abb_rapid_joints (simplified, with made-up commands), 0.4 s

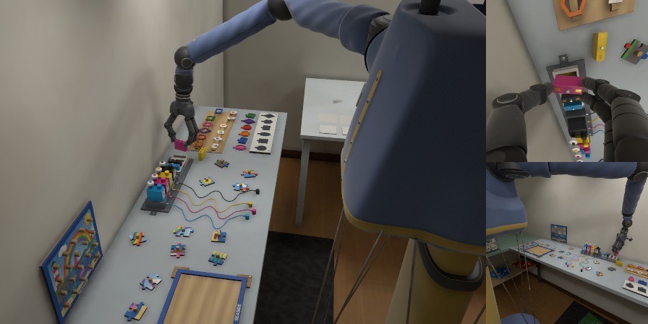R joints 91 56 -123 75 -52 15 -53, 799 -583 910, 7 15 -99, -97 26 -3, 48, tips 0 -35 176, 15 35 178, -15 35 178. Torso joints 875. Base. Camera 265 1012 1842, 14 -84 -53, -99 -17 1
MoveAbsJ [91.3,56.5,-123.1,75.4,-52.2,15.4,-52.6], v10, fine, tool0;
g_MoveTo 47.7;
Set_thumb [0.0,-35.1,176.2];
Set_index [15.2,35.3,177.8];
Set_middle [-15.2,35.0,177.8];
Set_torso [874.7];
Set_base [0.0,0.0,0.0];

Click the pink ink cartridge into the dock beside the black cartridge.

MoveAbsJ [89.9,52.3,-123.6,73.3,-52.8,18.0,-66.2], v150, fine, tool0;
g_MoveTo 33.1;
Set_thumb [0.0,-18.3,171.9];
Set_index [15.2,20.6,174.0];
Set_middle [-15.2,20.4,174.0];
Set_torso [876.2];
Set_base [-0.1,-0.1,0.0];
